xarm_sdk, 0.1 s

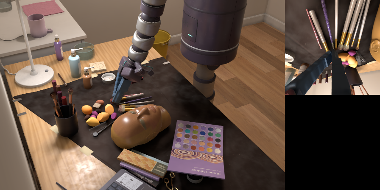R 570 113 30, 42 -6 -91, 14 99 0, 0. Camera 992 1211 957, -36 -71 -61, -89 45 0
arm.set_servo_cartesian([569.6, 112.6, 29.7, -179.8, 25.0, 172.0])
arm.set_gripper_position(0)

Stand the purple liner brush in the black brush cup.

arm.set_servo_cartesian([570.2, 113.0, 27.2, -180.0, 25.0, 172.0])
arm.set_gripper_position(2)
